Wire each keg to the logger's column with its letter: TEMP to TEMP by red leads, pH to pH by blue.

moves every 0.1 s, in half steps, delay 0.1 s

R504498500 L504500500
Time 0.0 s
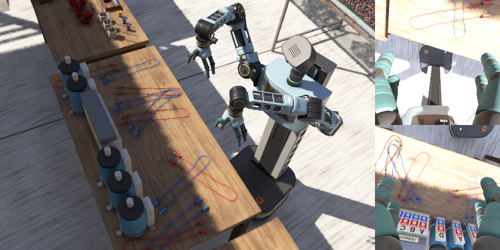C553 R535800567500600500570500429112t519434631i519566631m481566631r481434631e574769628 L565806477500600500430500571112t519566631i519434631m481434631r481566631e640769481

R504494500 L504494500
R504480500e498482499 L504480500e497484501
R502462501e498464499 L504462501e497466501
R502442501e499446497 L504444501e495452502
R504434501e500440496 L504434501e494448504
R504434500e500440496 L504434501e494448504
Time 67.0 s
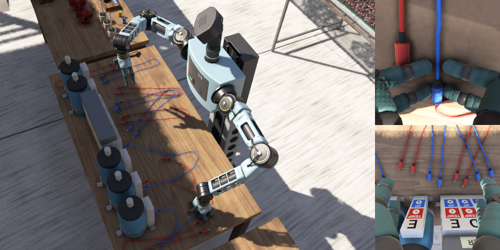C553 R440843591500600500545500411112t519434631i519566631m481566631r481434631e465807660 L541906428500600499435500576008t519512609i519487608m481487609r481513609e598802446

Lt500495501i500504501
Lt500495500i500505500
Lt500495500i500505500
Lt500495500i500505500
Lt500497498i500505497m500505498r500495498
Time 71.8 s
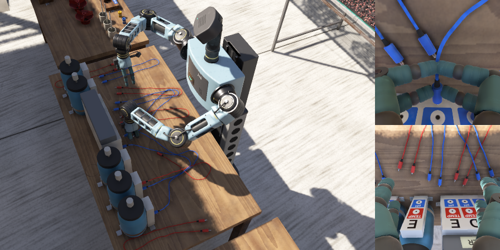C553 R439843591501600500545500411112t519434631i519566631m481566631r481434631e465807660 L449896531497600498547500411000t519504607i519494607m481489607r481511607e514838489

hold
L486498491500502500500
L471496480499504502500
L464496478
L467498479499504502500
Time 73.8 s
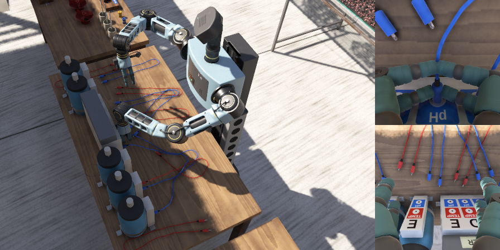C553 R439843591500600500545500411112t519434631i519566631m481566631r481434631e465807660 L440895526495600498544500410000t519504607i519494607m481489607r481511607e510834492

hold
L501502498t500490491i500515485m500517485r500483485
L499502497t500500497i500505494m500507494r500493494
L501502498t500512501i500490500m500495500r500505500
Lt500516502i500485502m500490502r500510502
L503500499t500517502i500483502m500489502r500510502
L504494500t500510501i500489502m500491502r500508502
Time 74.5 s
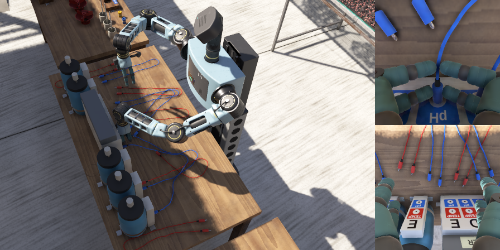C553 R440843591500600500545500411112t519434631i519566631m481566631r481434631e465807660 L440896526495600498544500410009t519513608i519488607m481486607r481515607e510834493

L513470505500504500500t500503501i500496501m500496501r500503501
L527450508500510500500t500499500m500499500
L554442510500528500500m500501500
L581450505501548498500
L604470486501570496500
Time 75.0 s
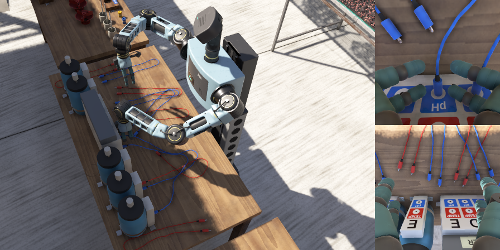C553 R439843591501600500545500411112t519434631i519566631m481566631r481434631e465807660 L444889527495600498537500407026t519521609i519479609m481478609r481522609e513834486

L616488465500584494500
L621502448500594494500
L622510440498598493500
L619516434498596493500
L617520434498592493500
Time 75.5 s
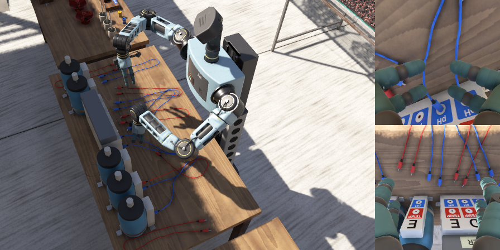C553 R439843591501600500545500411112t519434631i519566631m481566631r481434631e465807660 L464887520496600500485499401026t519521609i519479609m481479609r481522609e524835470

L613524434498580493500
L607528438498566495500
L588534450500542496500
L566538463
L540530479
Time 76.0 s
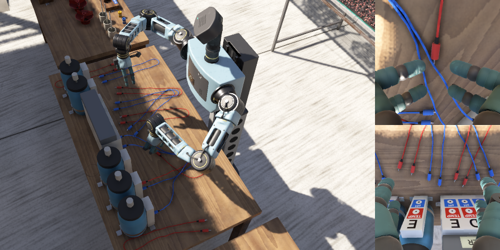C553 R440843591501600500545500411112t519434631i519566631m481566631r481434631e465807660 L486892507499600500437499423026t519521609i519479609m481479609r481522609e543833454

hold
hold
hold
hold
L509518486500506500500t500499500r500499500
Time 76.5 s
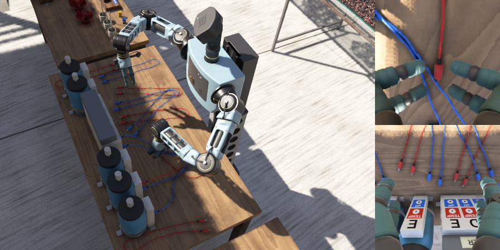C553 R439843591500600500545500411112t519434631i519566631m481566631r481434631e465807660 L490895505500600500435500424026t519521609i519479609m481479609r481522609e545833453

L518536475500510500500t500496498i500507497m500506497r500493497
L519550473500512500500t500498500i500503500m500503500r500497500
L516550480500510500500t500495497i500509495m500509495r500491495
L511542489t500501501i500500501m500499501r500500501
L506530496t500500501i500498501m500499501r500502501
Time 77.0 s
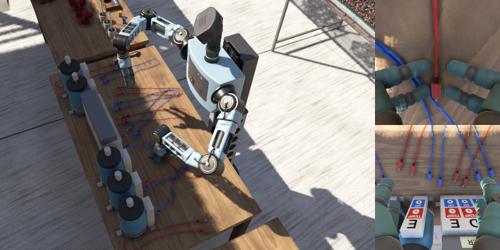C553 R440843591500600500545500411112t519434631i519566631m481566631r481434631e465807660 L492904501500600500431500428016t519517607i519485607m481485606r481515607e549835452

L504518500
L501508503
L491502512m500499501
L484502520
L484504520
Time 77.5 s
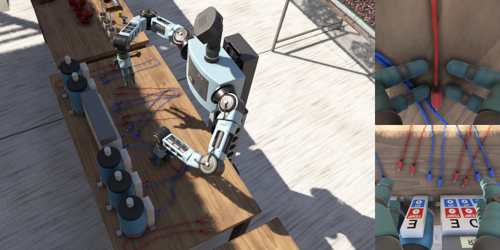C553 R440843591500600500545500411112t519434631i519566631m481566631r481434631e465807660 L491906502500600500430500428020t519518609i519482609m481482609r481518609e548836453

L491506512t500501501
hold
Li500499501m500499501r500501501
hold
Lm500498501
Lr500501502
Li500499502m500498502
Lt500496501i500504501m500504501r500496501
hold
Lt500495500i500505500m500505500r500495500
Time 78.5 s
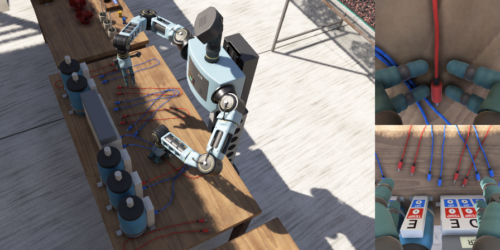C553 R440843591500600500545500411112t519434631i519566631m481566631r481434631e465807660 L490906503500600500430500428017t519516609i519483609m481483609r481517609e547836454

Lt500495500i500505500m500505500r500495500
Lt500495500i500504500m500504500r500496500
Lt500496501i500504501m500499501r500501501
Lt500496501i500504501
Lt500496501i500504501
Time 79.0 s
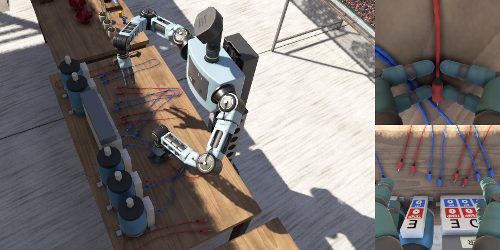C553 R440843591500600500545500411112t519434631i519566631m481566631r481434631e465807660 L490906503500600500430500428003t519509609i519490609m481487609r481513609e547836454

Lt500495501i500504501
Lt500495500i500505500
Lt500500499i500501500
Lt500495495i500509493m500509494r500491494
Lt500490491i500516486m500517487r500483487
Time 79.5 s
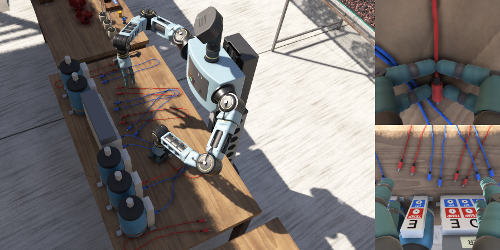C553 R440843591500600500545500411112t519434631i519566631m481566631r481434631e465807660 L490906503500600500430500428000t519506609i519492609m481486609r481514609e546836454

Lt500486487i500520480m500521481r500479481
L499492504500496500500i500519482m500519483r500481483
L488470508500490500500
L472448517500472500500t500488490
L456434526501446503500
